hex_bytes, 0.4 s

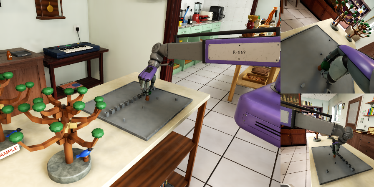R 66 460 1027, 0 100 0, -57 0 -82, 28, tips 15 24 122, 24 67 123, 6 67 123, -8 28 66, -16 31 57. Base. Camera 531, 2 42 91, 100 -5 0

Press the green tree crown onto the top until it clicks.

802B0F5C78137B7801DC3800800800800800800800800800800800800800800800800800800
